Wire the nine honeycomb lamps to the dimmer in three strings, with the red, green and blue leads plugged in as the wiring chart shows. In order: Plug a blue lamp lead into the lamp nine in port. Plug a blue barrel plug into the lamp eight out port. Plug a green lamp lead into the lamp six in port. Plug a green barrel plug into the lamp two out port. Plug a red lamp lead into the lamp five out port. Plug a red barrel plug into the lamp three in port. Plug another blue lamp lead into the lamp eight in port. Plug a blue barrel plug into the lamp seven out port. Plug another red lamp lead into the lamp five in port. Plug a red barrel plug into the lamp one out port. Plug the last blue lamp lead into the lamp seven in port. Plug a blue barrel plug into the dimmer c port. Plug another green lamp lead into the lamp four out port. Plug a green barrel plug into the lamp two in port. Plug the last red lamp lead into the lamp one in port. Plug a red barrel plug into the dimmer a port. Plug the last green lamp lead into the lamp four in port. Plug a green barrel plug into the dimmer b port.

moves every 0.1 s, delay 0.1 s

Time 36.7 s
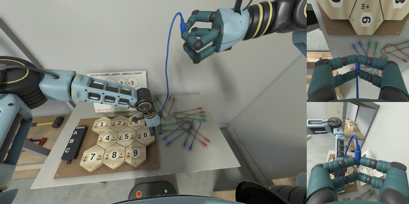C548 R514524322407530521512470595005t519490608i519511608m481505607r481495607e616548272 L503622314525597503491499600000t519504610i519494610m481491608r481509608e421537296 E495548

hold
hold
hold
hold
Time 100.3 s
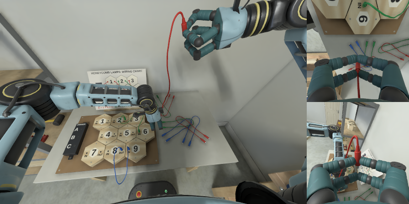C549 R516526326407530522513470594005t519489608i519510608m481505607r481495607e614556274 L502621320524597508489495599000t519504609i519494610m481492608r481509608e416551293 E495548

R510557502500499501500 L446495497498475501500
R515568504 L436500498498472501500
R518572506500499501500 L432508499497471500500
R519573506 L435520500498471500500
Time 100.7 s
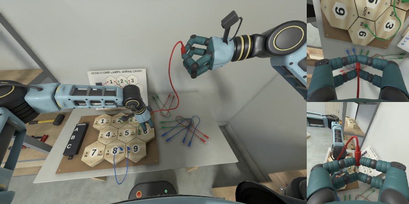C549 R520545327407529521512470595005t519489608i519510608m481505607r481495607e620559263 L485620320520597513461496592000t519504609i519494610m481492608r481509608e401549286 E495548

R520573507 L441532500498472500500e466510475
R519573507501500500500 L453546499498473500500
R519574507 L466554499499476500500
R516575506 L479550499500481500500
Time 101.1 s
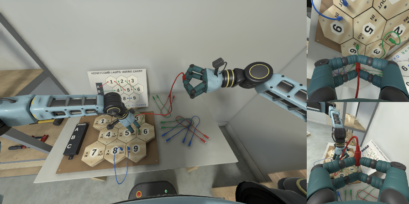C549 R526567330406528521512470595005t519490608i519510608m481505607r481495607e622559257 L468630321517597516437498577000t519504609i519494610m481492608r481509608e393553280 E495548

R514575505500500500500 L489539499500487500500
R510576504500499500500e495524506 L495523498
R506576503
R500575501
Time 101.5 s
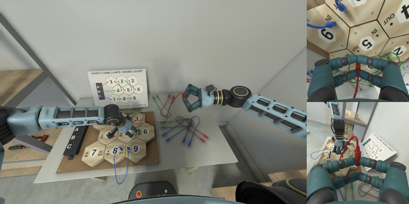C549 R531595333406526520512470595005t519490608i519510608m481505607r481495607e621567257 L462645321514597518424499565000t519504609i519494610m481492608r481509608e392560279 E495548

R496573500e484547505 L500500499
R493561499500500500500e483547501
R493545498e485539498
R495526498e490523498
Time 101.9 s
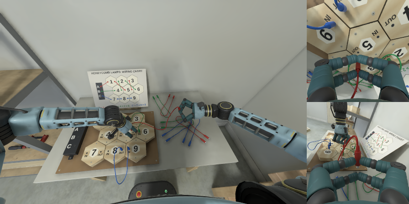C549 R530616333405526520511470595005t519490608i519510608m481505607r481495607e617578258 L462645320514597518424499564000t519504609i519494610m481492608r481509608e392560279 E495548

Re495511499
hold
hold
hold
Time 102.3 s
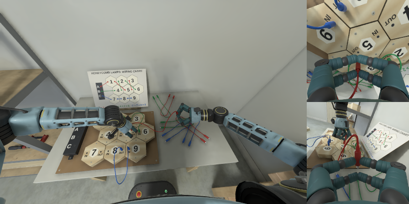C549 R529623333405526520512470595005t519490608i519510608m481505607r481495607e614584257 L462645321514597518424499564000t519504609i519494610m481492608r481509608e392560279 E495548

hold
hold
R500498499
R501498499
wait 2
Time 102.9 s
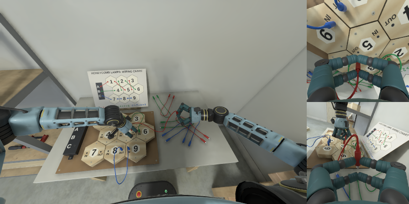C549 R529622333406526520512470595005t519490608i519510608m481505607r481495607e615584257 L462645321514597518424499565000t519504609i519494610m481492608r481509608e392560279 E495548

hold
L500507500501500497500
L500515500502500494500e497508496
L499518500502500494500e498508497
L499517500
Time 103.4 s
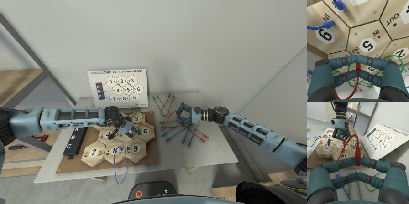C549 R529622333406526520512470595005t519490608i519510608m481505607r481495607e615584257 L463648321518597519424501564000t519504609i519494610m481492608r481509608e391562278 E495548

L499513499
L500510499
L500506499
L500505499
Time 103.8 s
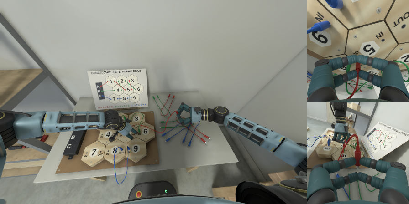C549 R529622333406526520512470595005t519490608i519510608m481505607r481495607e615584257 L463652321520596520424502565000t519504609i519494610m481492608r481509608e392563278 E495548

L499506499
L499507499
L499508499
L500510499
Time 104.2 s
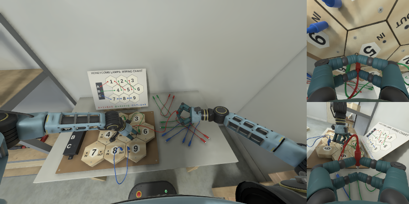C549 R529622333406526520512470595005t519490608i519510608m481505607r481495607e615584257 L462654321520596520424502565000t519504609i519494610m481492608r481509608e392564279 E495548

L500513499
L500515499t500495497i500507495m500504498r500496498
L499515499t500496498i500506496m500502500r500497500
hold
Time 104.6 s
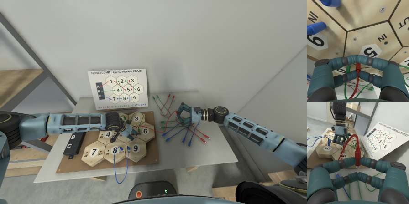C549 R529622333406526520512470595005t519490608i519510608m481505607r481495607e615584258 L463656322520596521424502565000t519504610i519494610m481492606r481509606e393566280 E495548

L499506498
L499501498t500496497
L499498498
Rt500508494i500489492 L499495498m500503501
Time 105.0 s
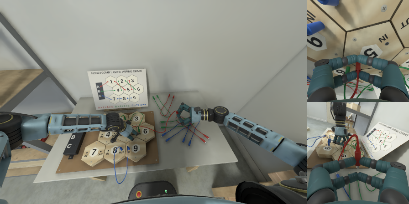C549 R529622334406526520512470595005t519490608i519510608m481505607r481495607e614584258 L463656322520596521424502565000t519505610i519493610m481491606r481509605e393566279 E495548

hold
Li500507495m500504498r500496499
Lt500495496m500505497
Li500508494r500495497
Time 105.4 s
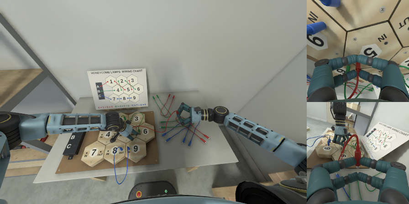C549 R529622333406526520512470595005t519490608i519511608m481505607r481495607e615584257 L463655321520596520424502565000t519504610i519493610m481491608r481509608e392565279 E495548

Li500509494m500506496r500494496
Lt500494496i500509493
Lt500496496i500507494m500505496r500495496
L499499498501500499500t500504499i500499497m500498499r500502499
Lt500512499i500490498m500491500r500509500
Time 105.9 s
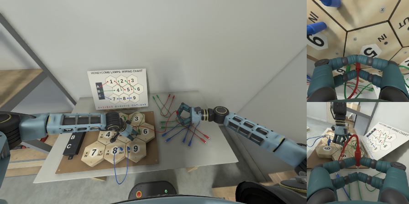C549 R529622333406526520512470595005t519490608i519511608m481505607r481495607e615584257 L463655321520596520424502565000t519505609i519493610m481491608r481509608e392565278 E495548

Lt500512500i500487500m500489501r500511501
L500498499t500511501m500491501r500509501
hold
L500495500t500503500i500497500r500502500
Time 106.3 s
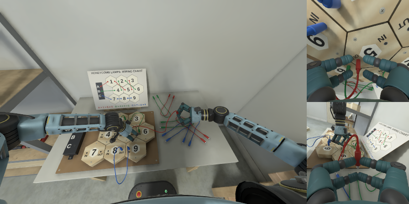C549 R529622333406526520512470595005t519490608i519511608m481505607r481495607e615584257 L463655321520596521424502564020t519518609i519482609m481481609r481519609e392565278 E495548

L500491499
L499482499e497490499
L499469498e495482498
L504453499502501499500
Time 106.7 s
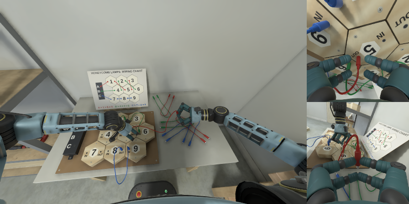C549 R529622333406526520512470595005t519490608i519511608m481505607r481495607e615584257 L463649321521596521424502565024t519520609i519480609m481480609r481520609e391562278 E495548

L514438499505504496500
L529431500506507494500
L543431500507508493500e508476508
L556436501507508493500e518476518
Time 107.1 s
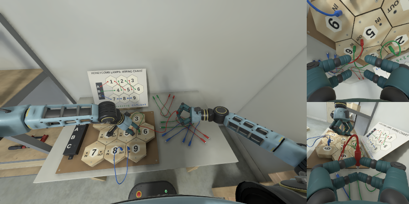C549 R529622333406526520512470595005t519490608i519511608m481505607r481495607e615584257 L471628322527593525428502569024t519520609i519480609m481480609r481520609e390554277 E495548

L564443501507508493500e530478525
L570450502508508493500
L574456502508508493500
L578463503508507493500
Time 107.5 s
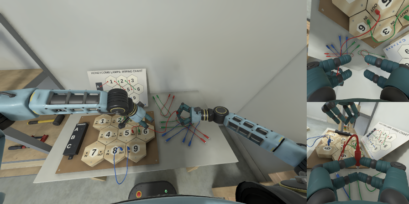C549 R529622333406526520512470595005t519490608i519511608m481505607r481495607e615584257 L490612322535589530433501575024t519520609i519480609m481480609r481520609e397548283 E495548

L581471504509508492500e557495528
L574482505509507492500e555500523
L559493505508506493500e544504516
L538500503506505495500
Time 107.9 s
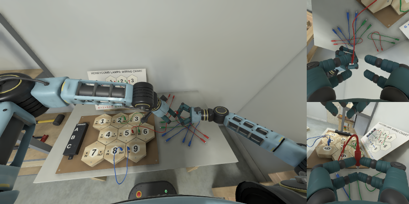C549 R529623333406526520512470595005t519490608i519511608m481505607r481495607e614584257 L518603324545582535441498580024t519520609i519480609m481480609r481520609e418547294 E495548

L519502501
L506501500
hold
hold
